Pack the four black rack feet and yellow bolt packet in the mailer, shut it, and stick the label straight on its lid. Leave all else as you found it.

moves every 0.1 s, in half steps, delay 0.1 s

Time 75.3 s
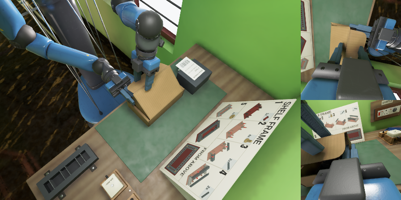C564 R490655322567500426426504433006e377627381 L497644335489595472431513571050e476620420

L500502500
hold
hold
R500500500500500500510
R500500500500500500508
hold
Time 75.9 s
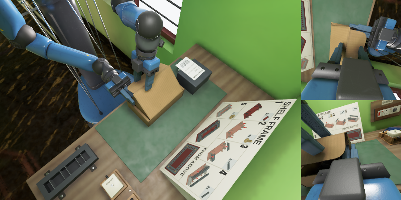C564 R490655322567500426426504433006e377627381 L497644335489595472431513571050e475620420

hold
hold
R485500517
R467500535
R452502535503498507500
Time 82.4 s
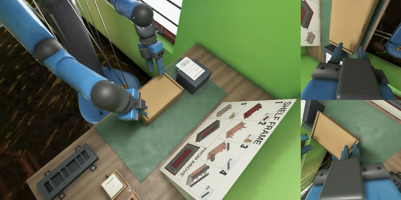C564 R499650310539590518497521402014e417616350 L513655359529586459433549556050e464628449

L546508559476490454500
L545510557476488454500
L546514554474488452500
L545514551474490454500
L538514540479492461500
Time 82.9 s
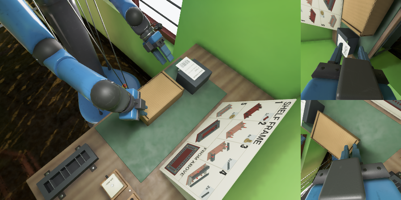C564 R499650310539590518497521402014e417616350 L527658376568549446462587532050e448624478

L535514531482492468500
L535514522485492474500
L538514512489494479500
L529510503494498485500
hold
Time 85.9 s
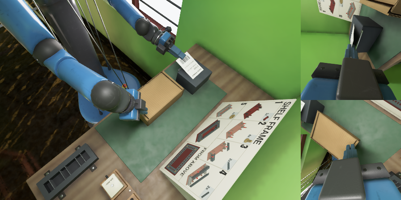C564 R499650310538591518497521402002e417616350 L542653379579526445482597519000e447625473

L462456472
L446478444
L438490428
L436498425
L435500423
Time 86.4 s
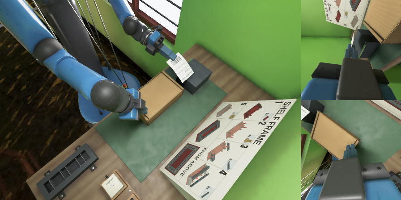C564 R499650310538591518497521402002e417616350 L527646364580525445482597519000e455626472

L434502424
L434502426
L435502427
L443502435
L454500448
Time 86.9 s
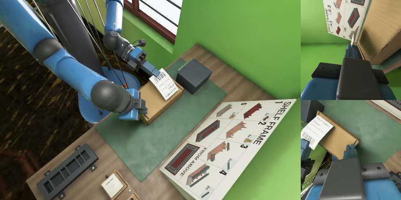C564 R499650310538591518497521402002e417616350 L510647345580525445483597519000e461628457

L474500470
hold
hold
hold
hold
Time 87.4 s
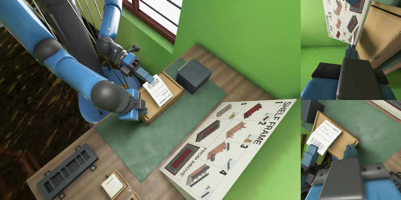C564 R499650310539591518497521402002e417616350 L506647341579525445482597519000e461628453

hold
hold
hold
R502500499
hold
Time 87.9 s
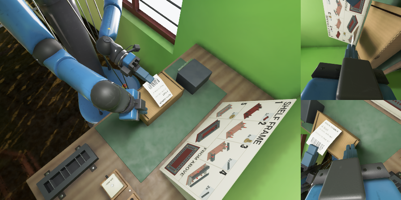C564 R499650310539590518497521402002e417616350 L506647341579525445482597519000e461628453

hold
hold
R517502519 L498512501
R535506537 L496524502500502500500
R542510543 L495528504
R544510542 L494530507
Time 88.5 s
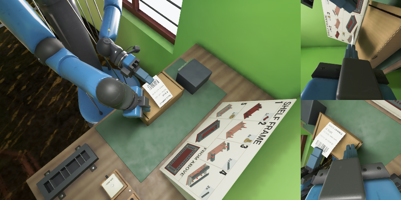C564 R504651315539590518497521402002e420616352 L506650341579525444483597519000e461628454

R544508544 L492528508
R542508543 L492528508
R538514538 L492528506
R534520534500502500500 L493526505
R527524528 L497516503
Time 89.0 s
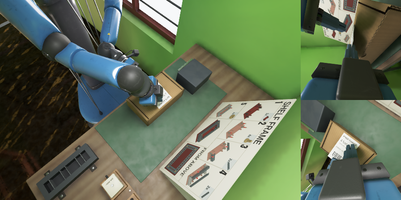C564 R516655327538591518496521402002e425614356 L504658343579525444483597519000e461628454

R522528521
R514526512
R505522507
R501518502
R500516500
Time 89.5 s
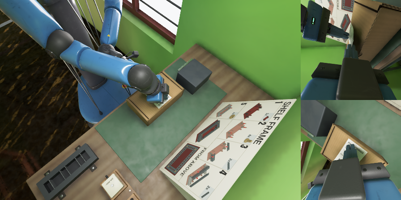C564 R520661331538591518496521402002e426614357 L504660343579525444482597519000e461628454

R500510500
hold
hold
L500500500500500500512
hold
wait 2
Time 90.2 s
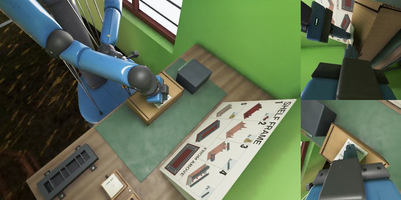C564 R520662331539591518496521402002e426614357 L504660343579525444483597519000e461628454

hold
hold
L497498508
L497494523
R500502500 L499490535
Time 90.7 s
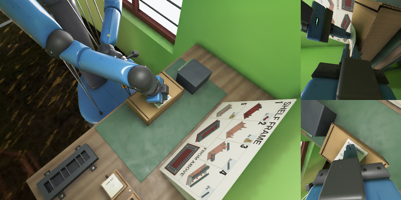C564 R520662331539590518496521402002e426614357 L503659345579525444483597519012e461628456

R500488500 L500488541
R492478508 L511480547
R479476522 L528470556
R470488532 L541460563
R470500532 L548456564
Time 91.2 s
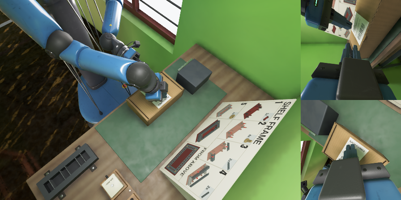C564 R517659334538591518496521402002e423617360 L508654358579526444482597519012e461626472

R479510522 L553456565
R491518510 L552456563
R498520501 L549460555
R499520498 L542466548
R499514498 L526476532
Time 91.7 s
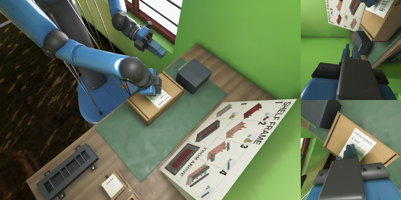C564 R513662338539591518496521402002e419619362 L520643373579526444482597519012e454623483

R500508500 L510488513
L503498503
hold
R500500500
R500488500
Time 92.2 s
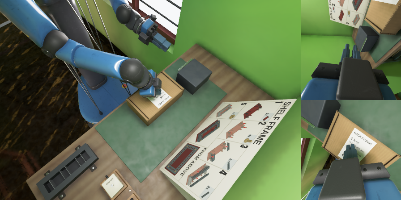C564 R513663338539590518496521402002e419619362 L524640378579525444483597519012e450622485

R492478508
R479476522
R470488532
R470500532
R479510522
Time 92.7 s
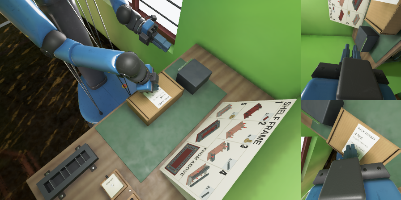C564 R509659342539591518496521402002e414621366 L524640377579525444483597519012e450622485

R491518510
R499522503
R500520500
R500512500
R500508500
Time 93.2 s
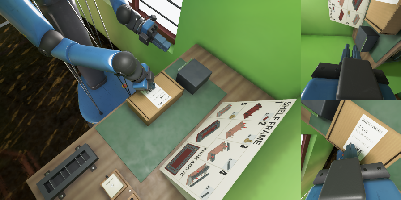C564 R507663345539591518496521402002e412622367 L524640377579525444482597519012e450622485

hold
hold
R500498500
R500482500
R500474500
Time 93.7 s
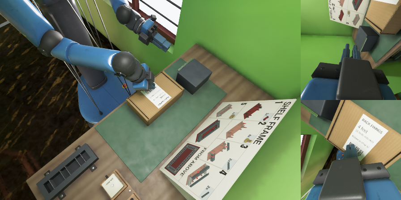C564 R507663345539591518496521402002e412622367 L524640377579525444482597519012e450622485

hold
hold
hold
hold
R494472492500500500540 L500500500500500500540
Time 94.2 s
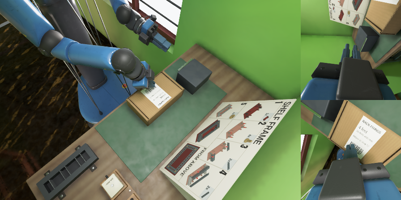C564 R507660345539591518496521402002e413622366 L524640377579525444482597519012e450622485

R483446481499500498540 L500500500500500500540
R462446462495500493540 L500500500500500500540
R444458443491500493540 L500500500500500500540
R434462436490500491540 L497498499500500500531
R434464434490500491532
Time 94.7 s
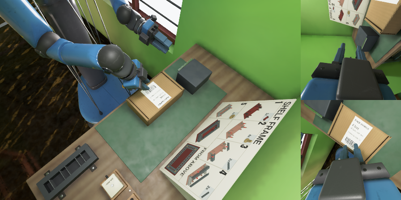C564 R497648335543589513497516401035e407624365 L524640377579525444482597519051e450622485

R436468434490500491500
R438468435490500491500
R446470444491500493500
R456476456493500494500
R474488474
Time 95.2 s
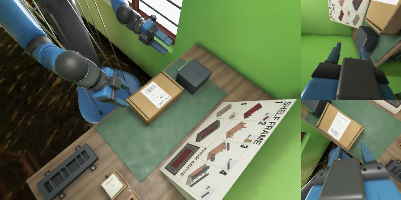C564 R481639318550587506498508400059e399625364 L524640377579525444482597519060e450622485

R492496492497500499500
hold
hold
hold
hold
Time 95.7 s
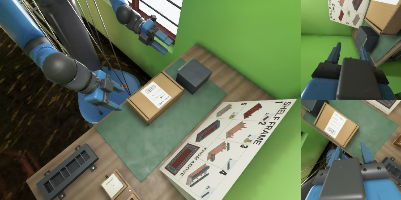C564 R478638316551586504498506400059e399625364 L524640377579525444482597519060e450622485

hold
hold
hold
hold
hold
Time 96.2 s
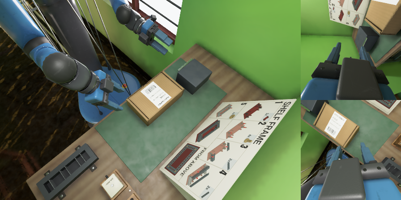C564 R478638316551586504498506400059e399625364 L524640377579525444482597519060e450622485

hold
hold
hold
hold
hold
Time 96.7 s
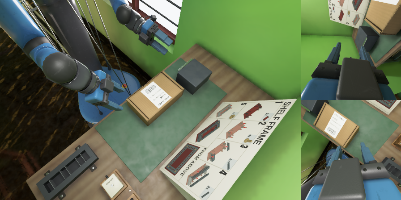C564 R478638316551586504498506400059e399625364 L524640377579525444482597519060e450622485

done
